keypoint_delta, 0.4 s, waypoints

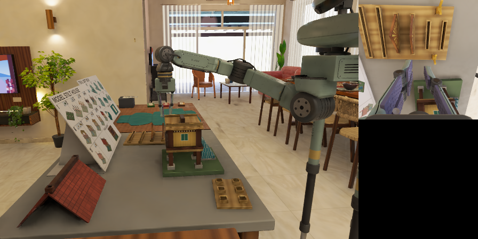R -61 241 1103, 0 100 -1, 100 0 3, 24. Base. Camera 384, 0 24 97, 100 2 0

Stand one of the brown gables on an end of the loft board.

R480538565499499501499500500 B500500500
